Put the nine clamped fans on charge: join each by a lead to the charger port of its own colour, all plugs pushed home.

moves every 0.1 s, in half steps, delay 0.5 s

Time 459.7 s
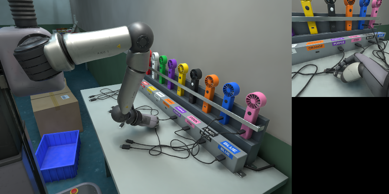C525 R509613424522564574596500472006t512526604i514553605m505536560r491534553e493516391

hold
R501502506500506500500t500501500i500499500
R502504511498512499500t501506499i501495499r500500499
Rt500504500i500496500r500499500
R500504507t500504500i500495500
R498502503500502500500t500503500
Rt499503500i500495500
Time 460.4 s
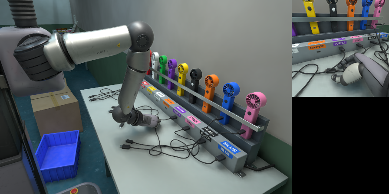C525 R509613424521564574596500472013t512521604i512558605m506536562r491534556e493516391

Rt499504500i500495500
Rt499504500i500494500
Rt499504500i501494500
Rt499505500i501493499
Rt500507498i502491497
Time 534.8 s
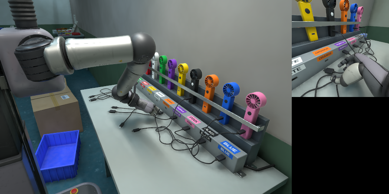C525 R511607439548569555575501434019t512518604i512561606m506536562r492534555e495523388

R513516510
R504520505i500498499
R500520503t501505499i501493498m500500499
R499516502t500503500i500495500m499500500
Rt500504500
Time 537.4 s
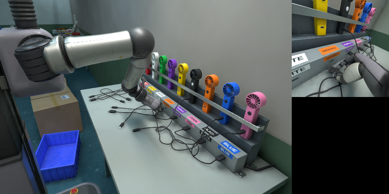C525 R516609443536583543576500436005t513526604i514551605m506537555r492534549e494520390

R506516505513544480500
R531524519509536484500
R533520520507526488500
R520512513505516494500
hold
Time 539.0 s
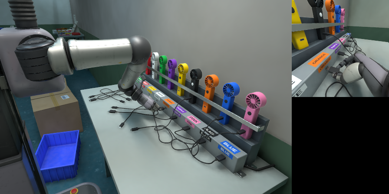C525 R516606441566568531543500410006t513526604i514551605m506538553r492536547e492527398

R497500508
hold
R497500508
hold
R498500506
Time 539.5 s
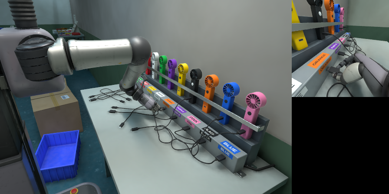C525 R517606441566568530541501409006t513526604i514551605m506538553r492536547e492528399

hold
hold
R498498503
hold
hold
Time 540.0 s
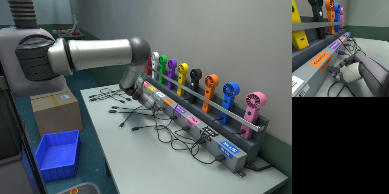C525 R516606442566568530541501409006t514526604i514551605m506538553r492536547e491528399

R500498503
R502496501t501517494i502482493
R506496499501498498500
R507498498
R507498500500500500500
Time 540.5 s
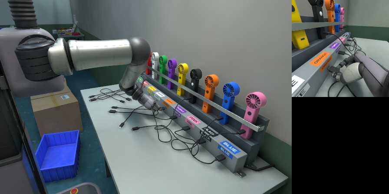C525 R516606442566569530541501409006t515526604i514551605m506538553r492536547e491528399

R506496505499504504500
R506498505500504503500
R506498505503500500500
R508500503
R508500503501498498500
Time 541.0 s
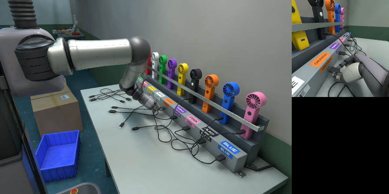C525 R517606442566568531542501409006t514526604i513551605m506538553r492536547e491528399

hold
hold
R505502504t503520492i504479491
R506502505500500497500t504528487i506472485
R506502505501502496500i506471484
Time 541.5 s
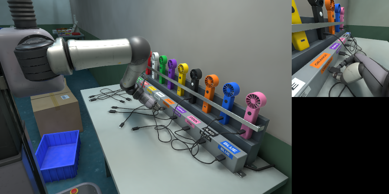C525 R517606442566569531541502409005t513526604i513551605m506538553r492536547e491527399

R507502508t505529487i506470484
R510502507502500497500
R511502506504496498500
R512502507
R514502508503500500500
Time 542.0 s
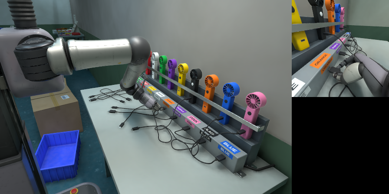C525 R517606442567568531541501409005t512527604i513551605m506538553r492536547e491528399

hold
hold
R511500508
hold
hold
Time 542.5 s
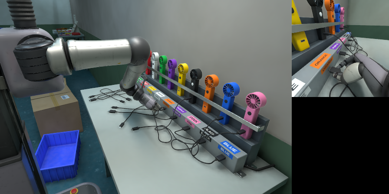C525 R518606442567567532541502409005t512527604i513551605m506538553r492536547e491528399

Rt509536479i509463476
R511500508t509538477i509462474
R513500510
R514500511
R516500512
R517500510501498498500t510535479i510459473
R519500512
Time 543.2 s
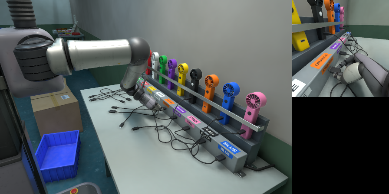C525 R518606443567567532541502409004t511528604i513551605m506538553r492536547e491528399

R519500512
R518500513503500500500t508534479i510458473
hold
R516502512
Rt511531481i510457472
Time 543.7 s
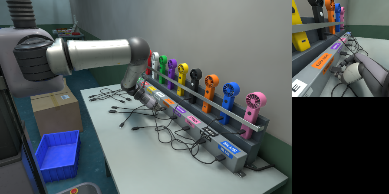C525 R519606443567567532541503409002t510531602i513554606m506538553r492536547e491528399

hold
hold
R508502509t511525488i508461479
R507502508t511521491i507465483
R505502506t511518493i506468486
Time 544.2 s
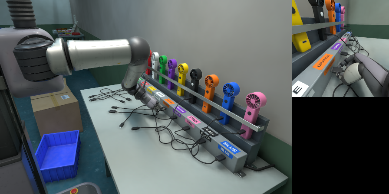C525 R519606443567567532541503409001t506533601i512556606m506538553r492536547e491528399

R502502504498498499500t510516494i505470488
R501502506t510516494i505473489
R499502504t509516494i505474489
R499500504t508515494i504476490
R500500503t507515495i504477491
hold
Rt506515495i503478492
Rt504515495i499477491
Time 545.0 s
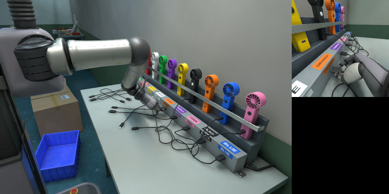C525 R519606443567567532541503409003t508530602i513554606m506537553r492536547e491528399

hold
hold
hold
hold
R499500502
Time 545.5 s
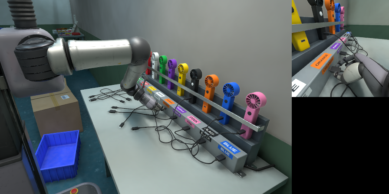C525 R518606443567567532541503409004t511529603i517553606m506537553r492536547e491528399

hold
hold
hold
hold
hold
hold
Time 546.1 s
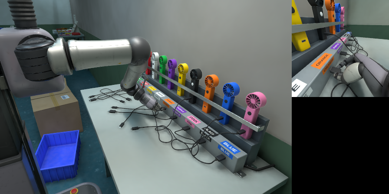C525 R518606443567567532541503409005t510528604i513552606m506537553r492536547e491528399

hold
Rt502512496i502485495
Rt501504499i501496499
R503500502t500499500i500501500
Rt500498500i500502500
Rt501496500i500503500
Rt501495500i500504499
Rt502493500i500506499m500499504r500499504
Rt502495500i500504499m500500505
Rm500500505r500499504
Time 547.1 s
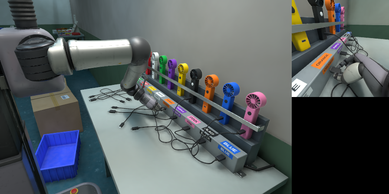C525 R519606443567567532541503409007t510526604i513555606m506537553r492536547e491528399

Rm500500505r500499505
Rm500500504
R497498500t500500501m500500504r500499504
Rr500500502
R496496499
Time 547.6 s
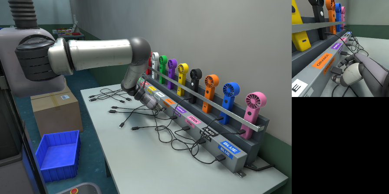C525 R519606443567567532541503409017t512519604i513560605m506537557r492535550e491528399

R496496499498502499500
R493494500498508499500
R492494501498516499500
R488496503499526502500
R486498502497532500500
R486498502496536502500
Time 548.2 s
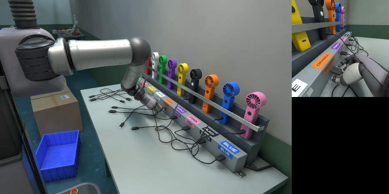C525 R519606443567567532541503409017t512519605i513560605m506537562r492534555e491528399

R486500502496534502500
R489500502497530500500
R490502503499524502500e486510525
R494502501
hold
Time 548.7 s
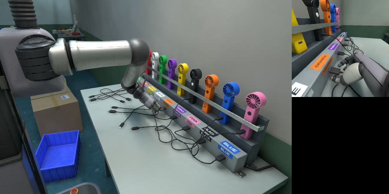C525 R517606443571567521527501404017t512519605i513560605m506537562r492534555e490531403

hold
hold
hold
hold
Rt501506500i500496501
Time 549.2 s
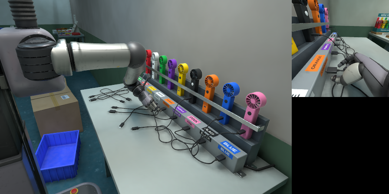C525 R515606443573568507509500400017t512519605i513560605m506537562r492534555e487533407

hold
Rt500506500i499496500
Rt500505500i500493500
Rt499505500i500493500
Rt500505500i501494500
Rt500505499i501492499
Rt500502499i501491499
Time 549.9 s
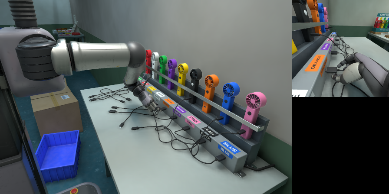C525 R515606443573568507509500400010t513524605i513557606m506537562r492534555e487533407

Rt500500499
Rt500505499i501493498
Rt501512497i502488496m500500498r500500498
Rt502518494i503483493m500500497
Rt502517494i503481492r500500497
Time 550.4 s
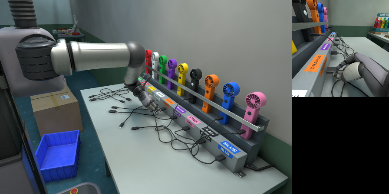C525 R515606442573568506509500400003t512529605i513552607m506537562r492534555e487533407

Rm500500497
R500500503t502516494r500500498
Rm500500497r500500498
Rr500500498
hold
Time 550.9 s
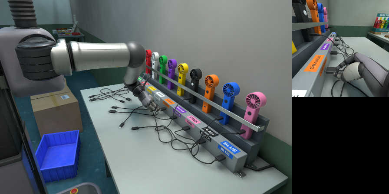C525 R515606442573568506509500400000t512531604i513550606m506537559r492534552e487533407

R502500504m500500498r500500498
R504500505
R505500506
R507500510m500500498r500501498
R509500512
R510500513
R512500511
R512502511m500501499r500501499
hold
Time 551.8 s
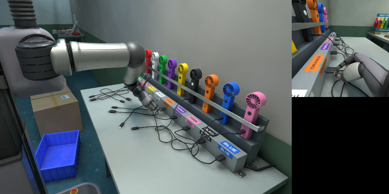C525 R515606443573569506509500400000t512532604i513550606m506537555r492534549e487533407

hold
hold
R513500510t503514494i504477491
R516500512t503515494i504476491
R518500513i504475490
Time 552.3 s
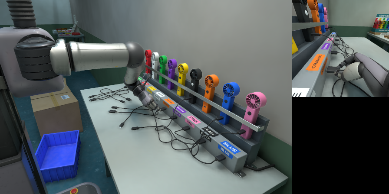C525 R515606443572569506508500400000t511534603i513553607m506538553r492535547e487534408

R521502516
R521502518501498498500
R521502518
R522502517
hold
hold
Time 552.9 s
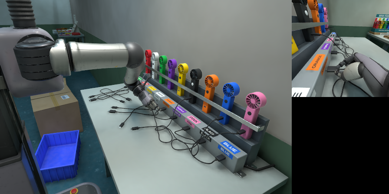C525 R515606443572569505508499400000t512536603i514555607m506538553r492536546e486534408

hold
R518504513
hold
R514504508
R510502500
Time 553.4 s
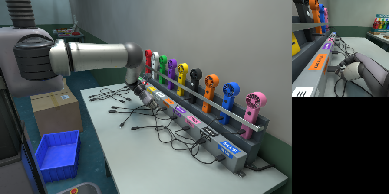C525 R516606444572569505507499400000t512538602i513556607m506538553r492536546e486534409

R505502494t502504498i502480493m500499502r500500502
R500502487t501491501i500494497m500498506r500499506
Rt500483501i499506498m499498508
R498500493t501483501i500509499r500499505
R494496498t501486501i500511500m500500504r500499504
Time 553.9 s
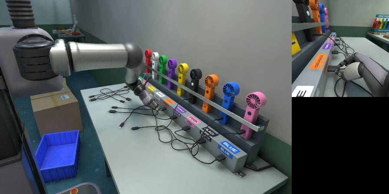C525 R516606444573569505507499400000t512538602i513556607m506538553r492536546e486534409

R490490500t500494500i500505500r500499503
R480482500t500499500i500501500e498482506
R472474497500498500500t500504500i500497500
R471474495501488496500i500496500e498460503
R476478492502476491500t500504500i500498500
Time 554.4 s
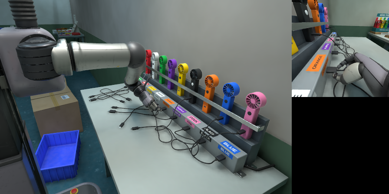C525 R516606443573568506509500400015t513520604i513559605m505536561r492534553e487533407

R480482487504458485500t501509498i501493499m500500499r500500499
R480482483504442481500t500502500i500498500m500500501r500500501
R479480479507432480500t500508498i500492498m500500499r500500499
R478480476507428480500t499496501i499502501m500500501r500500501
R479482474510428483500
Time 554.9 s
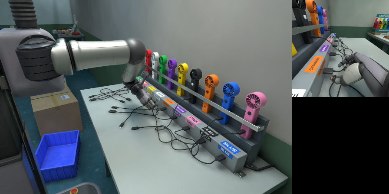C525 R512603442573567509512500401015t513520604i513560605m506536562r492534555e487527407

R481484476511428486500
R482486474511426488500i500502500
R484486475510426490500
R485488474510426493500t500499500
R487488475511426496500
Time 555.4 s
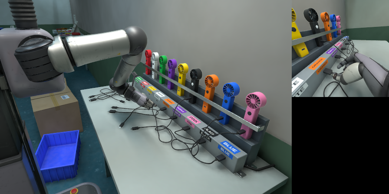C525 R508598440570556544553500415008t513525604i513555605m506536562r492534555e489517402

R488492473510424497500
R487494475507424498500
R489494474506424499500
R490494477503424500500e498484489
R491496476502422501500e498490496
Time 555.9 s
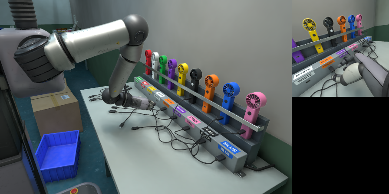C525 R504595435541547579589499454014t512521605i513558605m506536562r492534556e489510396

R490498477500422500500e499498504
R490498477498422499500
R489498479496422499500
R489500482494424498500
R489502482494424495500
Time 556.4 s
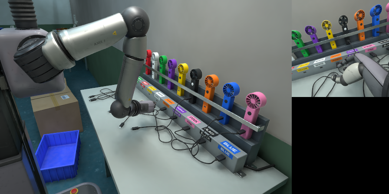C525 R501594430494542590600500507014t512520604i513558605m506536562r492534556e489506392

R488504483493424492500
R488504483492424491500
R486508485491424488500
R485510486492426487500
R486516489494426485500
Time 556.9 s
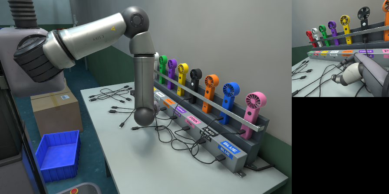C525 R498594425447544572581500559014t512520604i513558605m506536562r492534556e489507394

R484520491495426484500
R483524492497426480500
R483526492499428479500
R485526496500436480500
R487524498500446483500
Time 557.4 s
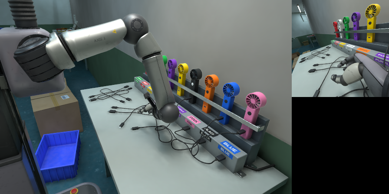C525 R495596420421552532538499593014t512520604i513558605m506536562r492534556e488513401

R491520498502460487500
R493514500503470490500
R496508499
R496502499501492496500
R497500500
